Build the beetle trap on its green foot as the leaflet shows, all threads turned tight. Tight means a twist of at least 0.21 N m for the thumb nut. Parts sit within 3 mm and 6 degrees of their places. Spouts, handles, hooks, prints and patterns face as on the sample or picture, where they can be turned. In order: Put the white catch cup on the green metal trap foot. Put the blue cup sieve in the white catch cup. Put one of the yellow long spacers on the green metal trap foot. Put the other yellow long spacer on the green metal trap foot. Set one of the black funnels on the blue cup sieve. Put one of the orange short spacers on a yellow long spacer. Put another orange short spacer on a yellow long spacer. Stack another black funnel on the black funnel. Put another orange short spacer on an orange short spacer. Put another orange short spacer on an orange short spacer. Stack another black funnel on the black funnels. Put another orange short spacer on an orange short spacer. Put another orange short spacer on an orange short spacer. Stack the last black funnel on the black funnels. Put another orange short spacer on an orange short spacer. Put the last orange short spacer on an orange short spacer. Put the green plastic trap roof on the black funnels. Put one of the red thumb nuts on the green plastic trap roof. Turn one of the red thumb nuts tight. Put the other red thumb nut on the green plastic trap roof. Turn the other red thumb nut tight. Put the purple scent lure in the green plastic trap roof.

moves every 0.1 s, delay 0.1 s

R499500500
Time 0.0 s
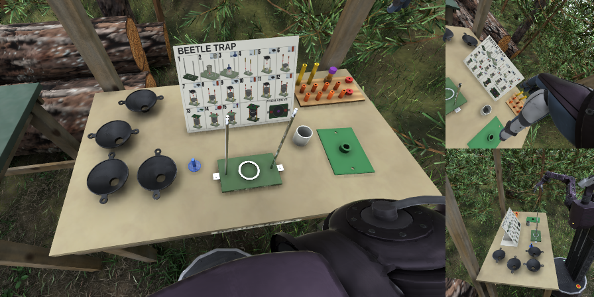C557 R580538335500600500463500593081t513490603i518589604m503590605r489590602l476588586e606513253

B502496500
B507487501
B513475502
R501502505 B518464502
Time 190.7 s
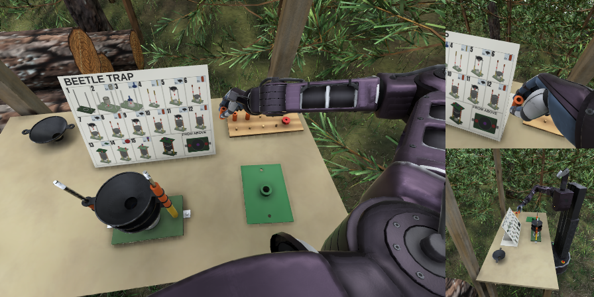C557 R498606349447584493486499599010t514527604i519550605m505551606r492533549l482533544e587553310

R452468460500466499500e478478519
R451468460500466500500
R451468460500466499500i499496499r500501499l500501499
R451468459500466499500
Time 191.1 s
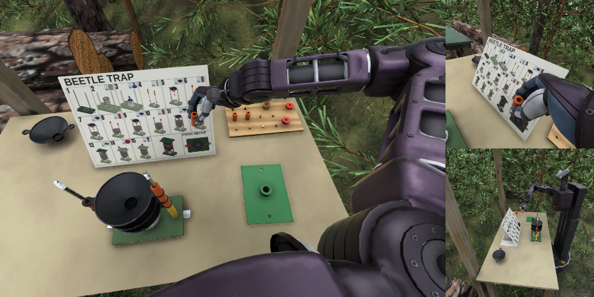C557 R480594333457585471443500582010t514527604i520549605m505551606r491534548l482534543e576545318

R451468459500467500500
R451468459501467500500
R451468459501466500500
R451468458501465500500
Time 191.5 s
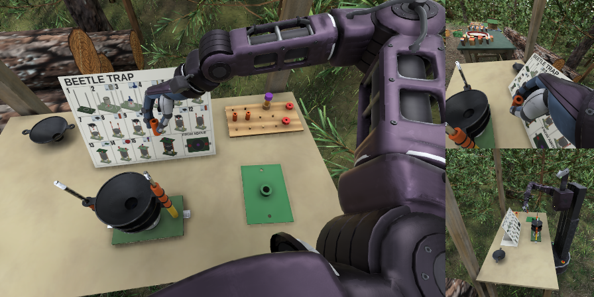C557 R461581316475586455412500548010t514528604i520550605m505551606r492535547l482535543e556537326

R450470457500465500500e434498509
R449478456500464500500e428503504
R449487456501464500500e422508497
R454498459501467500500e427514491
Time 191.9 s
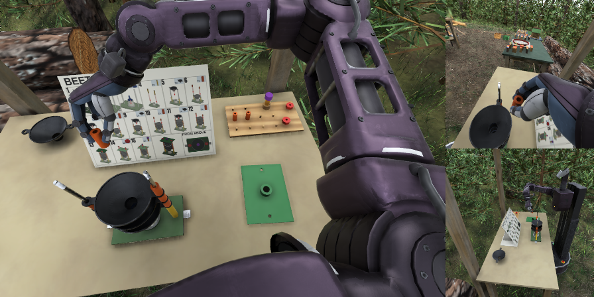C557 R442571300500586449400500501010t514528604i520550605m505551606r492535547l482535543e528538327

R461506464501472501500e435514486
R473509474500480501500
R484507484500487501500
R493503492
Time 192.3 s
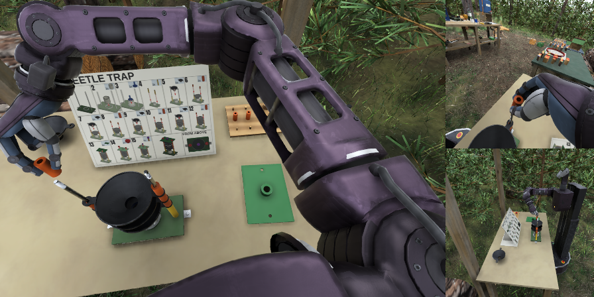C557 R429572288517586453406500466010t514528604i520550605m505551606r492535547l482535543e508542323

hold
R500500499501500500500
hold
hold
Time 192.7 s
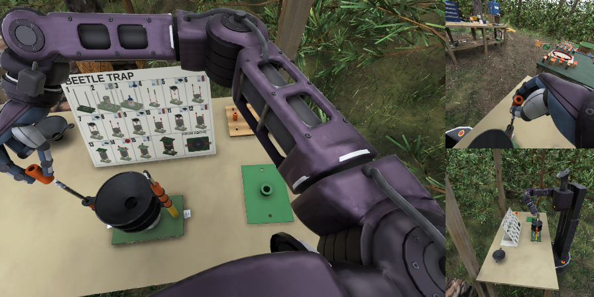C557 R428573287518587454407500463010t514528604i520550605m505551606r492535547l482535543e506543322

R500502499501500501500
R501504499502500502500
R502505499503500503500t499511497m499492496r500501499
R501504499503500503500
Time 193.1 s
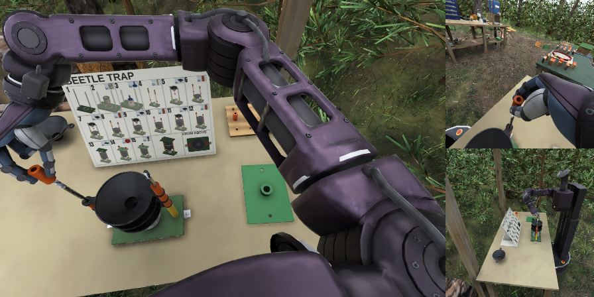C557 R428574287516588456407498463010t514528604i520550605m505551606r492535547l482535543e507543323

R501505499502500502500
R500506499
R500507499
R500506499
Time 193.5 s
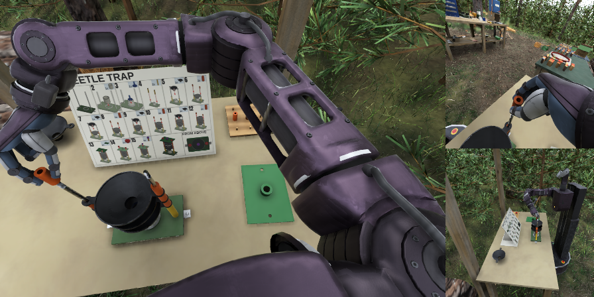C557 R428576287515589457407497463010t513527605i520549605m504550605r492536547l482535542e508544323

R500504499
hold
hold
hold
R499507499
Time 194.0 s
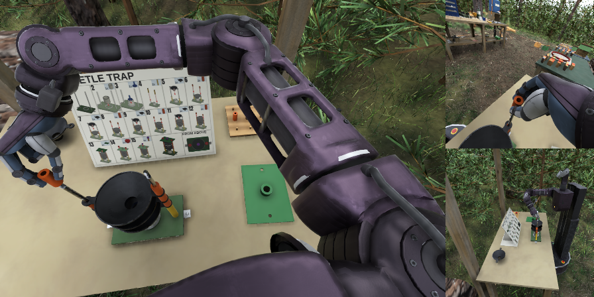C557 R428577287515589457407497463010t513527605i520549605m504550605r492536547l482535542e508545323

R499513499
R500515499
R500513499
R500508499
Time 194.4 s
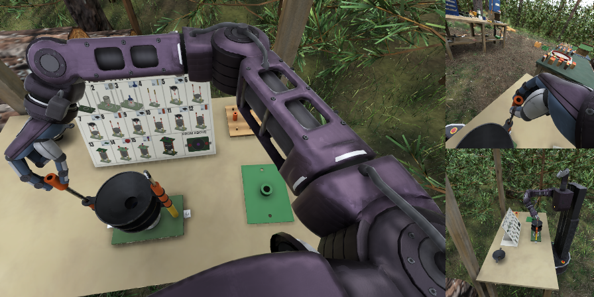C557 R428583287515589457407497463010t513527605i520549605m504550605r492536547l482535542e508548323

hold
hold
R500500499
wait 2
R500505499
R500512499
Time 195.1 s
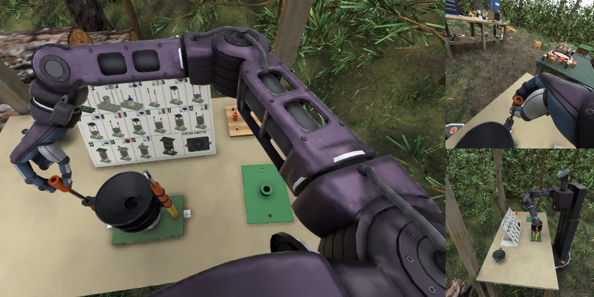C557 R428584287515589457407497463010t513527605i520549605m504550605r492536547l482535542e508549323

R500524499e501510500
R499532499
R500532499
R500527499
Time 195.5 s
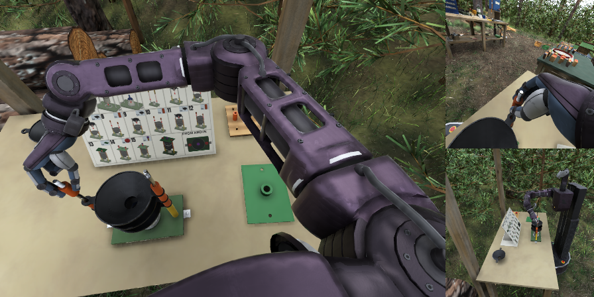C557 R428593287515589457407497463010t513527605i520549605m504550605r492536547l482535542e508554323

R500520499
R500514499
R500507499
hold
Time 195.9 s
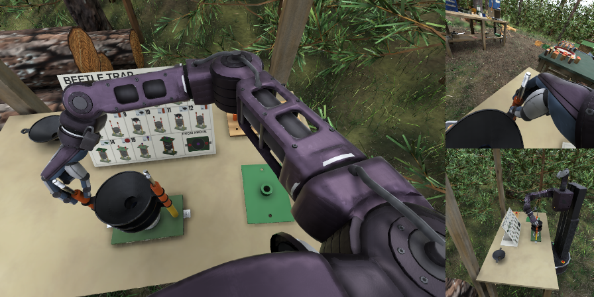C557 R428601287515589457407497463010t513527605i520549605m504550605r492536547l482535542e508558322

hold
Rt499506498i500498499m500497498
Rt501500500i500499500m500499500
Rt500498500i500502500m500502500
Rt500496500i500504500m500504500
Rt499490500i500511500m500511500r500500501l500499501
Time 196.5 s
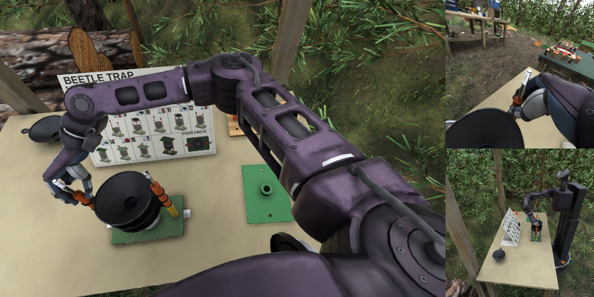C557 R428601287515589457407497463014t514525605i520551605m504553605r492536547l482535542e508558322

Ri500511500r500498505l500498504
Rt499494500i500508500r500499504l500499503
Rm501502500r500498504l500499505
Rr500499504
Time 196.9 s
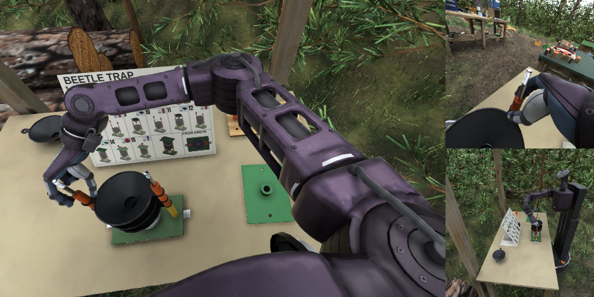C557 R428601287515589457407497463032t513517605i520562605m505562606r492534551l482534546e508559322

Rr500499504l501499503
Rr500501503l501499502
Rr500500502l500500501
Rr500500501l500500501
hold
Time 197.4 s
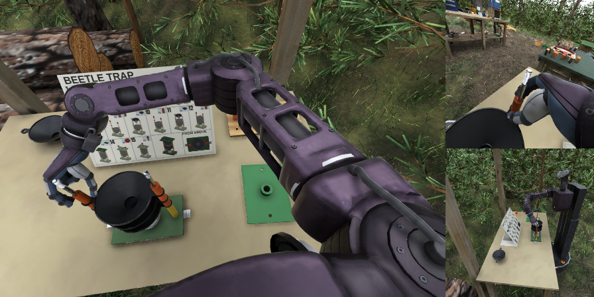C557 R428601287515589457407497463033t513517605i520562605m505562605r492534555l482533550e508558322

R499496501
R498488505
R497475507
R497459508
R497447506e498467501
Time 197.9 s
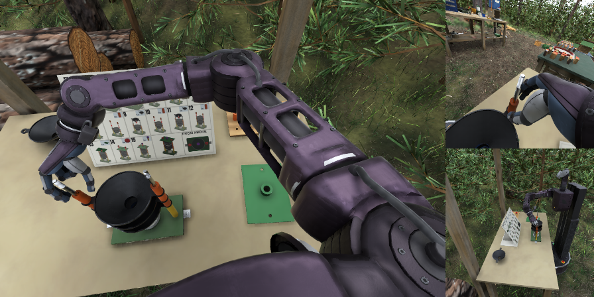C557 R428594289515589457407497463033t513517605i520562605m505562605r492534555l482533550e508554323

R498440502
R499444499
R500460498
R500477499
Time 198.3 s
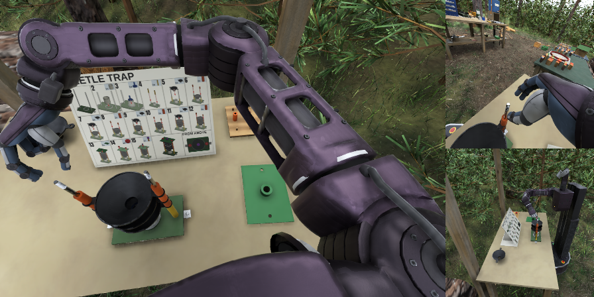C557 R427573291514589457407497463033t513517605i520562605m505562605r492534555l482533550e507542322

R500491499
hold
hold
hold
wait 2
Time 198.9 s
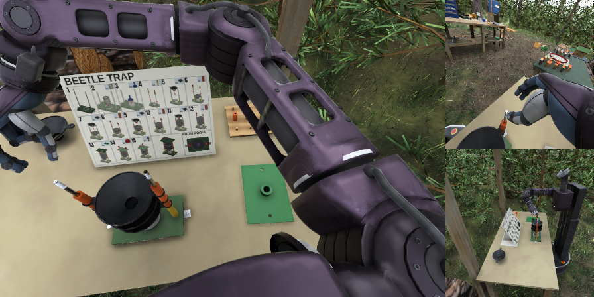C557 R427569291515589457407497463033t513517605i520562605m505562605r492534555l482533550e507541322

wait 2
B501502501
B504508503
B509516507
R497501499 B514525510
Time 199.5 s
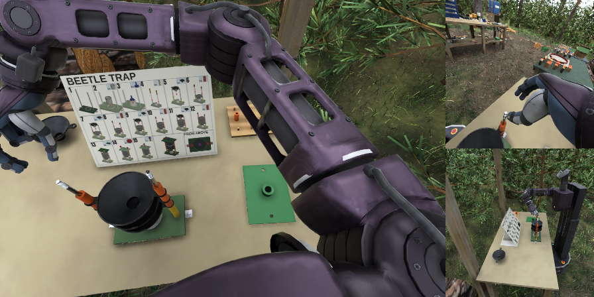C557 R427569291514589457407497463033t513517605i520562605m505562605r492534555l482533550e505541322

B518534514
B522541517
B525548520
B527552521
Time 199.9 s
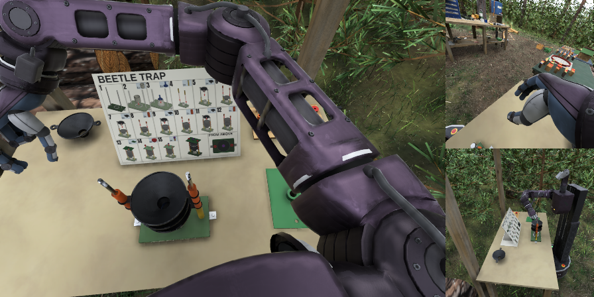C557 R427569290515589457407497463033t513517605i520562605m505562605r492534555l482533550e506541322

B529556523
B531559525
B532561525
B532561525
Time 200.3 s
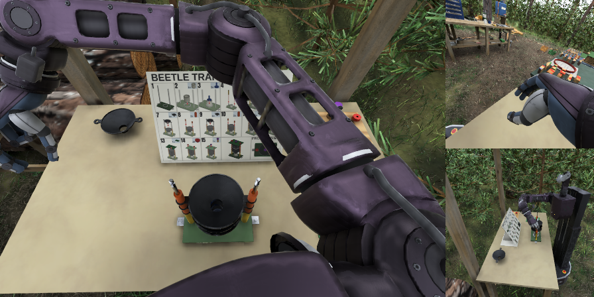C557 R427569290515589457407497463033t513517605i520562605m505562605r492534555l482533550e507541322

B531560525
B530558524
B529555523
B526550521
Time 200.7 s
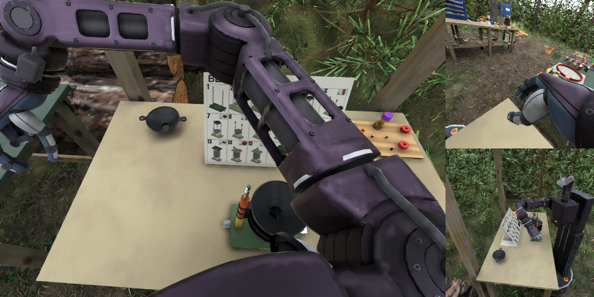C557 R427569290515589457407497463033t513517605i520562605m505562605r492534555l482533550e507541322

B523544518
B519536515
B516529512
B512521509
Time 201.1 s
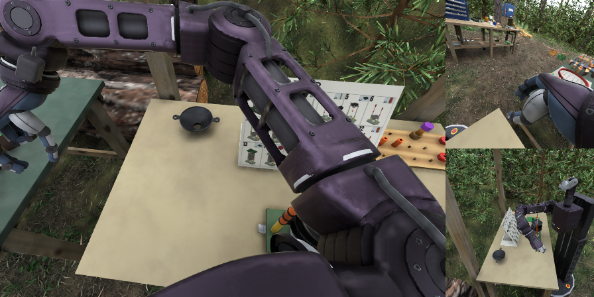C557 R427569290515589457407498463033t513517605i520562605m505562605r492534555l482533550e508541322

B507513505
hold
hold
hold
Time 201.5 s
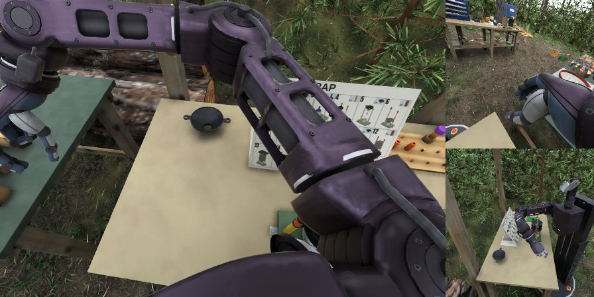C557 R427569290515589457407497463033t513517605i520562605m505562605r492534555l482533550e507541322

hold
hold
hold
hold
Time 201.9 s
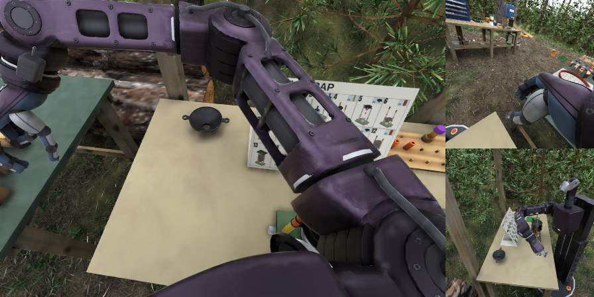C557 R427569291515589457407497463033t513517605i520562605m505562605r492534555l482533550e507541322

hold
R505500504502497499500
R510503511504494499500
R518509521507489498500e506497502
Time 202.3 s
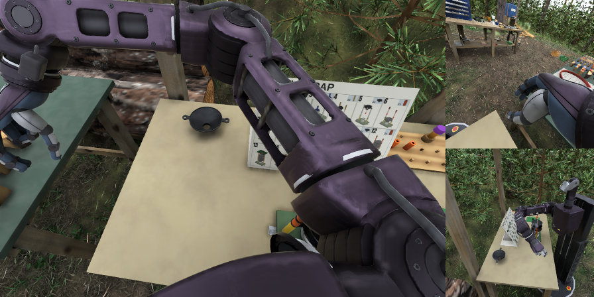C557 R429570293517590460409499459033t513517605i520562605m505562605r492534555l482533550e507541322

R526518530509484498500e510492503
R532527535511481499500e512490504
R534535537513480500500e515491504
R534539537514480501500e515494504
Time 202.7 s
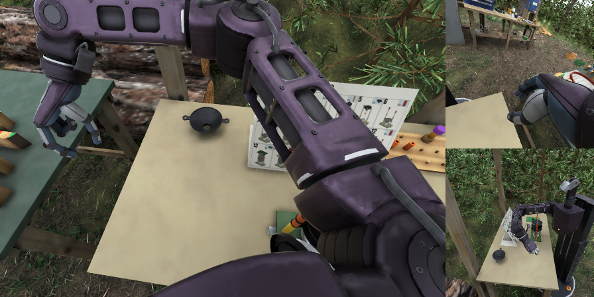C557 R441580307525594478421507439033t513517605i520562605m505562605r492534555l482533550e512538324

R534540537514479501500e513497504
R534541536514479501500e514501504
R534542536514479501500e512502504
R534542536514479501500e512504504
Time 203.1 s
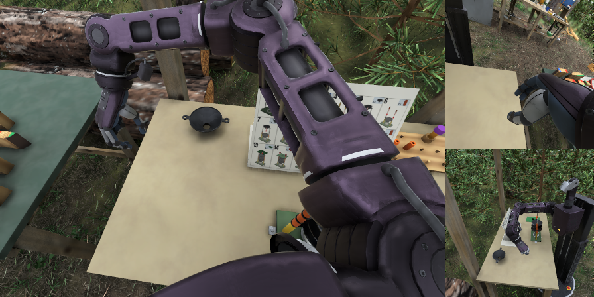C557 R455597323526596504441519422033t513517605i520562605m505562605r492534555l482533550e518538326

R533541536514479501500e515508504
R534542535514479501500e516514505
R534542536514479501500e517518505
R534543536513480501500e518519504
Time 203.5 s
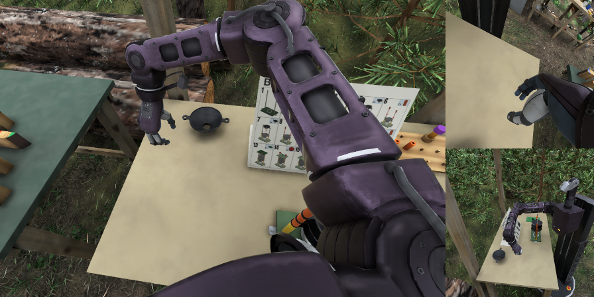C557 R469614338520594528464534413033t513517605i520562605m505562605r492534555l482533550e524543327

R534542536513480501500e518518504
R532539533512481501500
R528534529511484501500
R521525521508488501500
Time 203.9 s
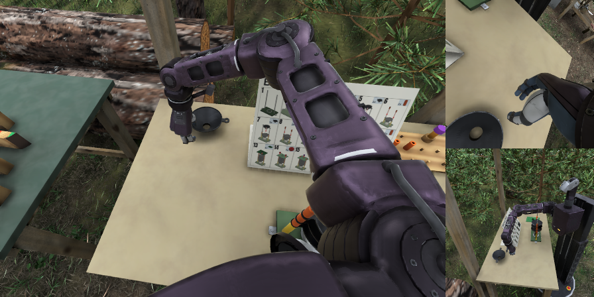C557 R481630353509588546486547413033t513517605i520562605m505562605r492534555l482533550e531551328

R513516514506492501500
R506507506
hold
hold
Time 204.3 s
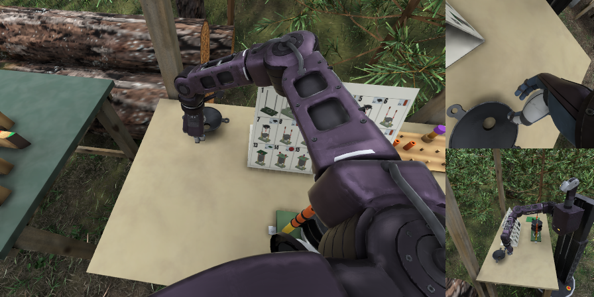C557 R485634357505586551492551415033t513517605i520562605m505562605r492534555l482533550e533554328

hold
hold
hold
R499499499
R499498499
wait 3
R500505502t500506500i500496501m500494500
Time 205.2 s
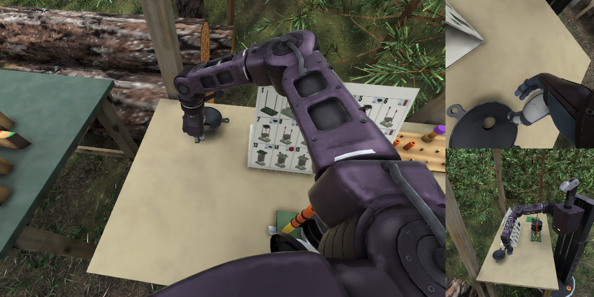C557 R485634357505586551492551415033t513517605i520562605m505562605r492534555l482533550e533553328

R500510505
R500517508t500506500i500495500
R500519511t500506500i500493500m500494500
R501519510i500493500m500494500
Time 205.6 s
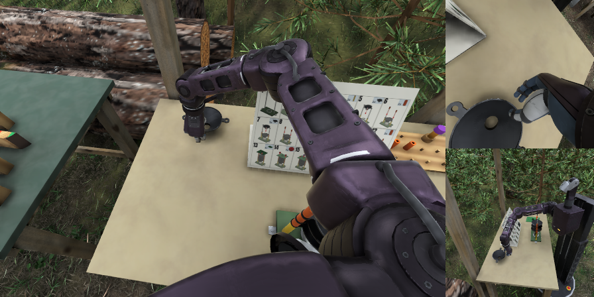C557 R485640360505586551492551415020t513523605i520556606m505556606r492534555l482533550e530559328

R501514507t500505500i500494500m500494500
R501507503t500506500i500493500m500494500
R500502501t500506500i500493500m500494500
Rt500506500i500493500m500494500
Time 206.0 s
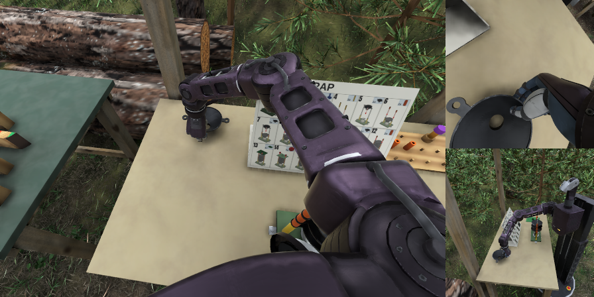C557 R485644362505586551492551415006t513530605i520548606m505548606r492534555l482533550e529562327

Rt500506499i499493499m500494499
Ri499497499m500498499
Rt502518492i497490496m499492495r500500499l500500499
Rt505533481i495484491m498485490r500500497l500500498
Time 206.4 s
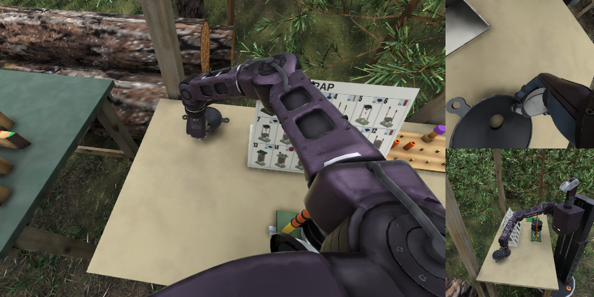C557 R485644362505586551492551415000t513533605i520544606m505545605r492534555l482533550e529562327

R499498499t507541471i494478487m498480486l501500498
R499492499t507539472m498480486l501500498
R499484498m498479486r500500498l501501498
R498470495r500500498
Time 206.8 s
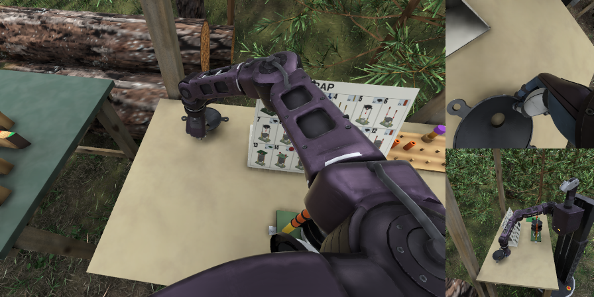C557 R485641362505586551492551415000t512536604i520543605m505544605r492534552l483533547e530560327

R496458490501500500500r500500498l500500498e510470505
R491450480502500499500e511461503
R487447470503500499500r500500498l500500498e510460501
R486447465503501499500e506461499
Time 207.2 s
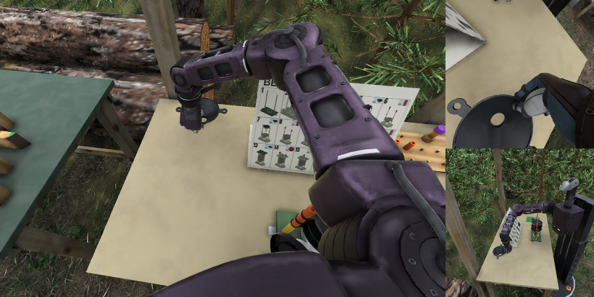C557 R482623355505584553492554416000t512536603i520543605m505544605r492533550l482533545e534547328

R486446465e503462497
R485446465502501500500i493478487r500501498l500501499e500462495
R484446464503501500500e495456491
R484446464503501499500e491454488
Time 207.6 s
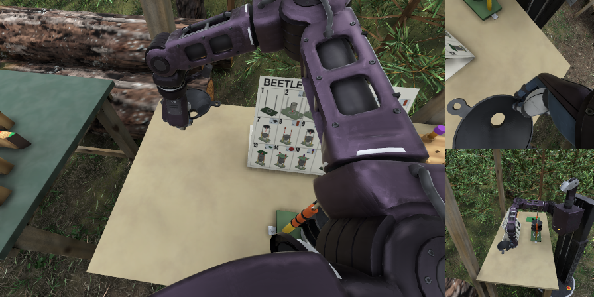C557 R476601342506582557491557418000t512536603i520543605m505544605r492534548l482534544e534530326

R485447465503501499500e488453484
R486450467m498479485r499501499l500501499e489455481
R488457471502500500500e490463482
R491469479e492472485
